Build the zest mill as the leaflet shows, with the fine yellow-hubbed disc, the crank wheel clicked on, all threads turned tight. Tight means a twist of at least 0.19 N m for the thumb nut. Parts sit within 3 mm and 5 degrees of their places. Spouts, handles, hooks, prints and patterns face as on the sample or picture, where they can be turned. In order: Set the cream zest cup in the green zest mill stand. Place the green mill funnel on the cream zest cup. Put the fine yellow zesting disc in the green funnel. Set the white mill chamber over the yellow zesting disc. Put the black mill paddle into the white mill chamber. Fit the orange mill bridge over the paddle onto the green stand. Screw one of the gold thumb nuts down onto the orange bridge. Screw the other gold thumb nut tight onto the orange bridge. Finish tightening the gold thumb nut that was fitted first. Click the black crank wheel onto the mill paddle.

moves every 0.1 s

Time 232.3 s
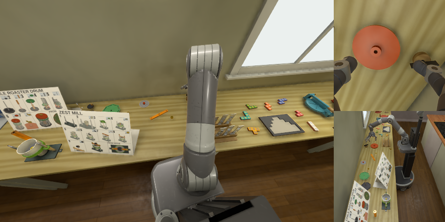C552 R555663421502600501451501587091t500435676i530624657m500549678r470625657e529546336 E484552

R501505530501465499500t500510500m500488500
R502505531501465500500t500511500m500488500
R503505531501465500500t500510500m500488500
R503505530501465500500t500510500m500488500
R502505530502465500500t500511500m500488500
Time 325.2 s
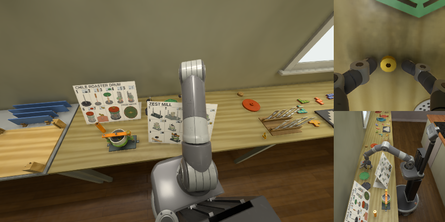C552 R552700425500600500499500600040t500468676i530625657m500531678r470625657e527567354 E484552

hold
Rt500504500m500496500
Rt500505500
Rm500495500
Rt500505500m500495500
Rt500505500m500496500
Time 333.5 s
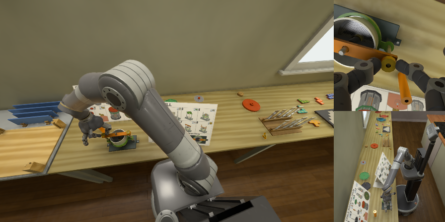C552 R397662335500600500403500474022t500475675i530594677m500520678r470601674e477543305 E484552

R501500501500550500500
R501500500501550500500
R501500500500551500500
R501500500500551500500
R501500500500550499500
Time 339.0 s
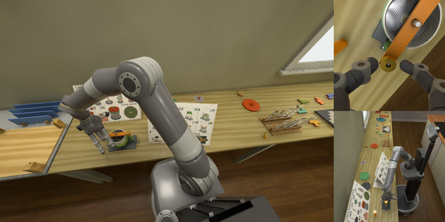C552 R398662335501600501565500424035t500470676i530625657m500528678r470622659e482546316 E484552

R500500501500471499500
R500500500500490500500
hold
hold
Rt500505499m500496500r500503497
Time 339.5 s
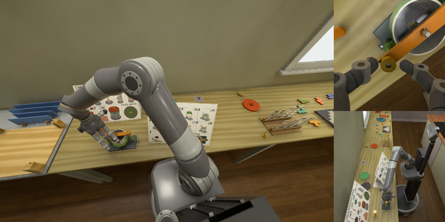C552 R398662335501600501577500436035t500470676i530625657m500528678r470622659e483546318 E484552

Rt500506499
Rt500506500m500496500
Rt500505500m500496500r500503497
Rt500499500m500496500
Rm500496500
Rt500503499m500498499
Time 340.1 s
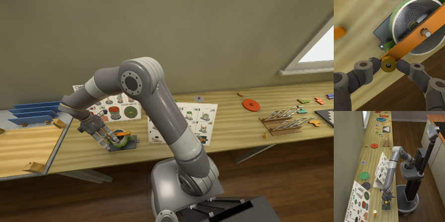C552 R398662335501600501577500436025t500473676i530625657m500521678r470621660e483546318 E484552

Rt500509498i500496503m500491497r500501499
Rt500515496i500493506m500484494r500497502
Rt500515495i500493506m500481493r500494505
R500500500500504500500i500492506r500493505
R500500499500522500500i500492506r500495503
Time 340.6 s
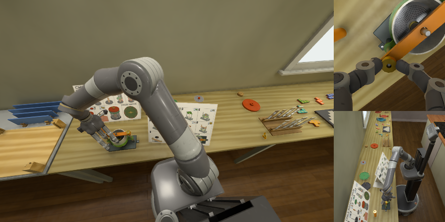C552 R397662335501600501572500430020t500477676i530615665m500520677r470612667e482546318 E484552

R500499499500541500500i500492506r500496503
R500499499500549500500i500492505r500493504
R500499499500550501500i500492505r500493504
R500499500501551501500i500493504r500496502
R500500500501552500500i500493504r500495503
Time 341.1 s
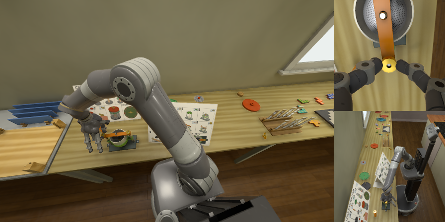C552 R397662335501600500484501401020t500477676i530604672m500520677r470604672e480545312 E484552

R500499500500553500500i500494503r500495503
R500499500500552500500
R500499500501552500500i500496502r500498501
R500499500501553500500
R500499501501553500500
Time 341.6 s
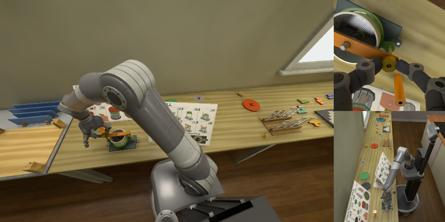C552 R397662335501600500407501463020t500477676i530597676m500520677r470599675e477543305 E484552

R500499501500552500500e493499485
R500499501500552501500
R500499501501552500500
R501499501501553500500
R501499501501553500500
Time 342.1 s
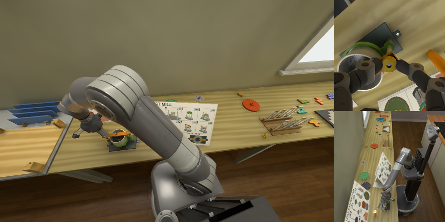C552 R397662335501600500420500560020t500477676i530597676m500520678r470599675e474543298 E484552

R501499501501552500500
R501499501500552500500
R501499501500553501500
R501499501501553500500
R502499500501552500500
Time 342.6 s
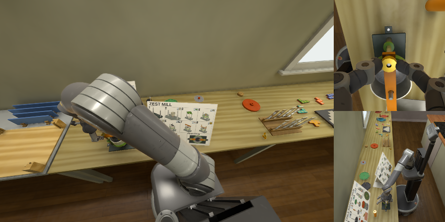C552 R397662336501600500510499600020t500477676i530597676m500520678r470599675e470544291 E484552

R502499500500552500500
R502499500500553500500
R502499500501553500500
R502499500501552500500e492504481
R502499500501552500500
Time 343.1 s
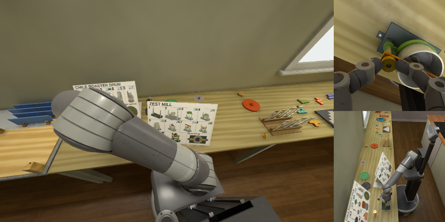C552 R398662336501600500590499543020t500476676i530597676m500520678r470599675e466545283 E484552

R501499499500553500500
R501499499500553500500
R501499499501552500500
R501499499501552500500
R501499499501552500500
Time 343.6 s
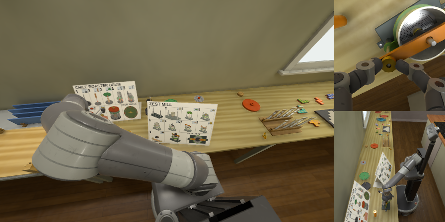C552 R398662335501600500583500445020t500477676i530597676m500520678r470599675e461549273 E484552

R500499499500551500500
R500499499500534500500
R500499499500512500500
hold
hold
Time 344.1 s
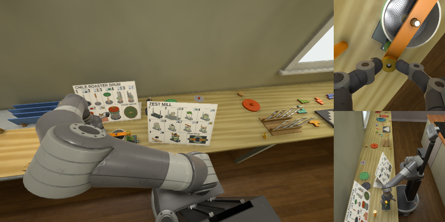C552 R397662335501600500554500416020t500477676i530597676m500520678r470599675e457553268 E484552

R501498500t500508498i500499500m500488496r500499500e500500496
R501497500500496501500t500501500i500499500m500498500r500499500e500500495
R501498499500477501500t500499500i500501500m500501500r500501500
R501498500500457500500t500498500i500501500m500502500r500501500
R501499501500449500500t500497499m500504499
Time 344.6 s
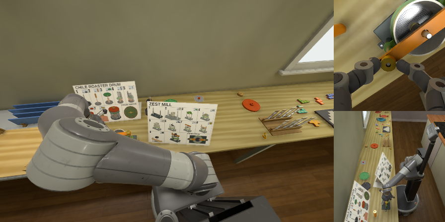C552 R398662335500600500586500448025t500474676i530597676m500522678r470600675e459551270 E484552

R501499500500447500500t500496499i500505497m500505499r500504498
R501500500500448500500t500496499i500515491m500505500r500513492
R500500501500448500500t500497500i500516490r500518488
R500500501500448500500t500499500i500516489r500516489
R500499500500448500500i500514490r500510492
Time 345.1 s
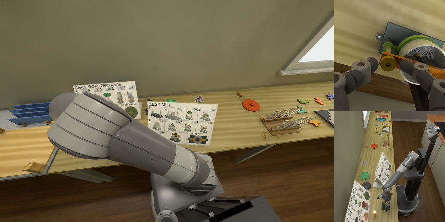C552 R398662335500600501589500546034t500470676i530615664m500527678r470619662e465546280 E484552

R501499500500448500500i500511492r500507494
R500500500500448500500i500506495
R500500500500448499500i500502498
R500499501500448499500i500502498r500505496
R500500500499448500500
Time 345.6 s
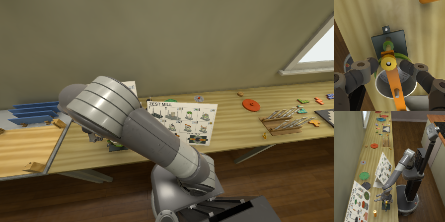C552 R398661336500600501506499600034t500470676i530622660m500528678r470623658e470543288 E484552

R500500500499448500500r500502498
R500500500500448500500
R500500500500448500500
R500500500500448500500
R500499500500448500500e504500510
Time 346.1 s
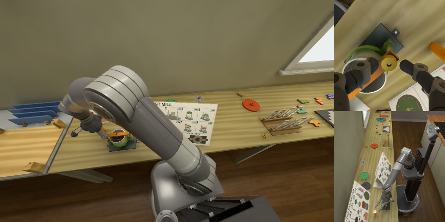C552 R397662335500600501418499557034t500470676i530622659m500528678r470624657e473542296 E484552

R500499500500448499500
R500500499500448499500
R501500500500448500500
R501500500499448500500
R501500500500448499500
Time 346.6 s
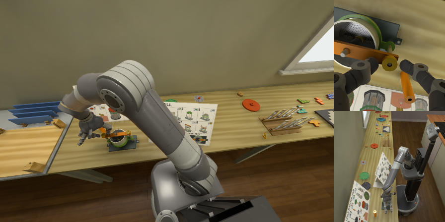C552 R397661335500600500408500460034t500470676i530622659m500528678r470624657e477543303 E484552

R500500500500448500500
R500500499500448500500
R501500500500448500500
R501500500500448499500
R500500500500448499500
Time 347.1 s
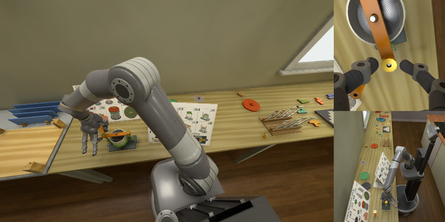C552 R398661335500600501487501401034t500470676i530622659m500528678r470624657e480544310 E484552

R500500500500448500500e504503509
R501500500500448500500
R501500500500448500500
R500500501500452500500
R500500501500471500500
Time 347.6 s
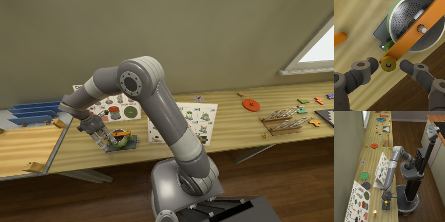C552 R398661335500600501573501431034t500470676i530622659m500528678r470624657e483545316 E484552

R500500499500490500500
hold
hold
Rt500503500m500496500
Rt500504500m500495500
Rt500504500
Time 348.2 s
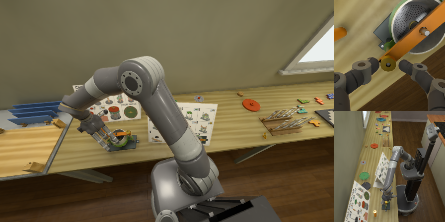C552 R398661335500600501575501434030t500472675i530622659m500525678r470624657e483545317 E484552

Rt500504500m500495500
Rt500504500m500495500
Rt500501500m500495500
Rm500499500
Rt500505498i500501499m500492497r500498502
Rt500510497i500497502m500485494r500493506
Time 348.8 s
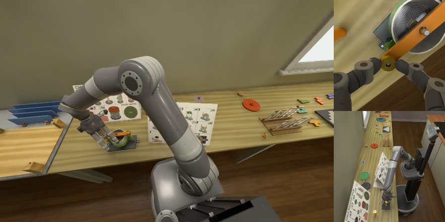C552 R398661335500600501575501434021t500475675i530621660m500519678r470624658e483545317 E484552

Rt500514496i500493506m500480492
R500499500500504500500t500513496i500492506r500492506
R500499500500523500500i500494504r500492506
R500500500500542500500i500495503r500492506
R500500500500550500500i500493504r500492505
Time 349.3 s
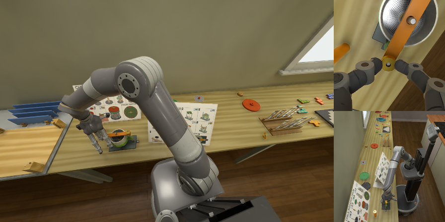C552 R398661335500600501540501408019t500476675i530610669m500519678r470611668e482545315 E484552

R500500500500552500500i500492505r500492505
R500500500500552500500i500492505r500492505
R500500501500552500500i500493504r500492505
R501500501500552501500
R501500501500552501500
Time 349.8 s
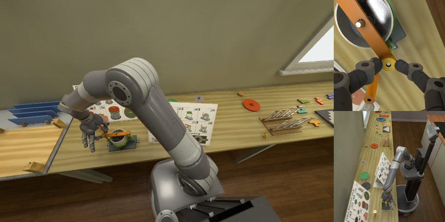C552 R397661335500600501443500418019t500477675i530600675m500519678r470600675e479543308 E484552

R501500501500552500500e493498486
R501500501500552500500
R501500501500551500500
R501500501500551500500
R501500501500552500500
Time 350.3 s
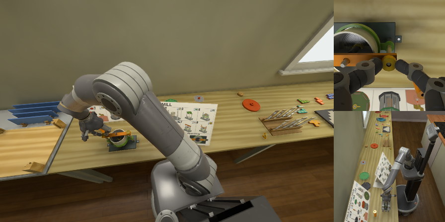C552 R397662335500600500400500505019t500477675i530599675m500519678r470599675e476543301 E484552

R501500500500552500500
R502500500500551500500
R502500501500551500500
R502500500500552500500
R502500500501552500500e493500484
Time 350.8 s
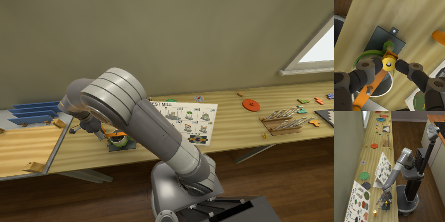C552 R397662336500600500452500587019t500477675i530599675m500519678r470599675e472543295 E484552

R502500500501551500500
R502500500500551501500
R502500500500552501500
R502500500500552500500
R502501499500552500500
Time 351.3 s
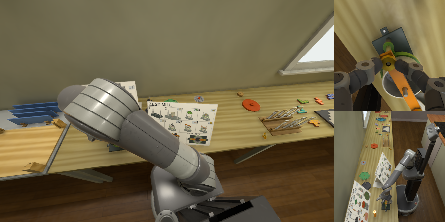C552 R398662336500600500548500588019t500477675i530599675m500519678r470599675e469544287 E484552

R501501499500552500500
R501500500500551500500e490506482
R501500499500551500500
R501501499500552500500
R501500499500552500500
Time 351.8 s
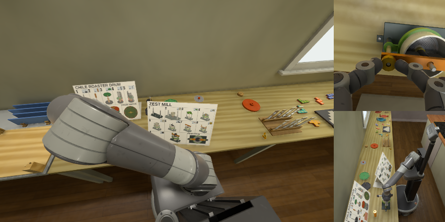C552 R398662335499600500600501505019t500476675i530599675m500519678r470599675e464546278 E484552

R501500499500551499500
R501501499500551499500
R500501500500552500500
R500500500500548500500
R500500500500529500500
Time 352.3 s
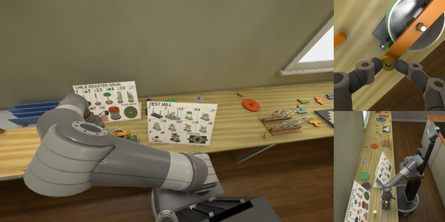C552 R398662335500600500564500423019t500476675i530599675m500519678r470599675e458552269 E484552

R501500500501510500500
R501500500
hold
Rt500509497i500499500m500485495
R500501501499500499500t500503499m500495498
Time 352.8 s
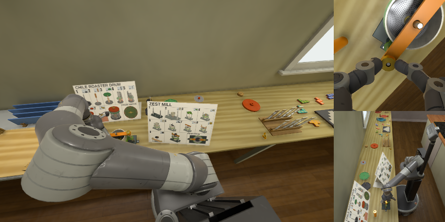C552 R398662335500600501561501421019t500476675i530598675m500519678r470599675e458552267 E484552

R500501501499496499500t500499500i500501500m500501500
R501501501499477500500t500498500i500501500m500502500
R501501501499457500500t500496500m500502500
R501501501500449500500t500495500m500503500
R500500500500447500500t500494500i500512493m500507500r500512492
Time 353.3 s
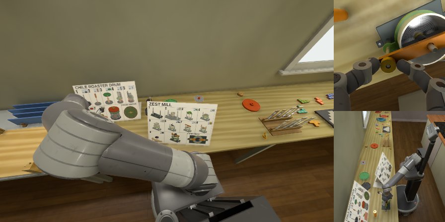C552 R398662335501600500597499475028t500471676i530600675m500523678r470600675e461549274 E484552

R500499499499447500500i500518488m500506500r500518488
R500500500499447500500t500499500i500518488m500504500r500519487
R500500501499447501500i500513489r500514490
R500499501499447501500i500509493r500508493
R500499500500447500500r500504496
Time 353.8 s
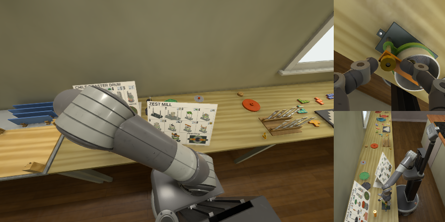C552 R398662336501600500570500571035t500469676i530623659m500528678r470621660e466545284 E484552

R500500500500448500500i500503497r500503497
R499500500499448500500i500501499
R500500501499447500500
R500500501499447501500
R500499500499447501500r500505496
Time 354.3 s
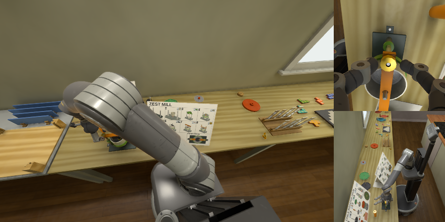C552 R397662336500600500475501597035t500469676i530625657m500528678r470622660e470544292 E484552

R500499499500447500500
R500500499500448500500r500502498
R500500500499448500500e504500510
R500500501499447500500
R500500500500447500500
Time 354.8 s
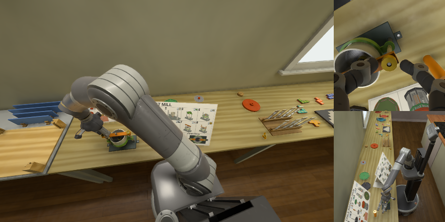C552 R397662336501600500404501528035t500469676i530625657m500528678r470625657e474543299 E484552

R500500500500451500500
R500500500500470500500
hold
R500500499
hold
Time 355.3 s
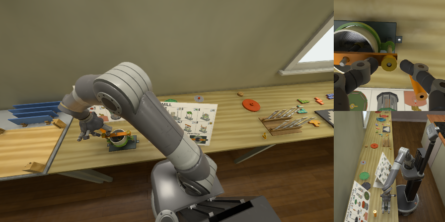C552 R397662336501600500400501491035t500469676i530625657m500528678r470625657e475543302 E484552

Rt500504500m500496500
Rm500495500
Rt500504500m500495500
Rt500504500m500495500
Rt500504500m500495500
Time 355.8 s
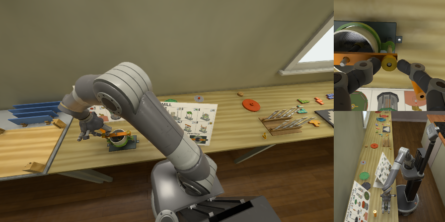C552 R397662336501600500400501492025t500474676i530625657m500522678r470625657e475543302 E484552

Rt500504500m500499500
Rt500501500m500498499
Rt500504499i500497503m500491497r500497502
Rt500509497i500493506m500483494r500493506
Rt500513495i500493506m500479491r500492506
R501500500500502500500i500492506m500480492r500492506
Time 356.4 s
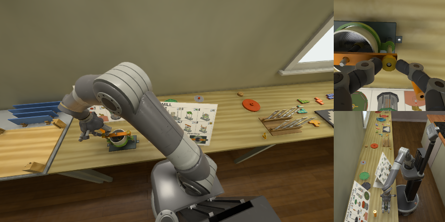C552 R397662336501600500400501492020t500476675i530618662m500520678r470617663e475543302 E484552

R501499500500516500500t500513495i500492506m500479492r500492506
R501499500500529500500i500492506r500492505
R501499500500521500500t500512496i500492505r500492505
R501499500500507500500i500492505r500492505
Ri500492505r500492505
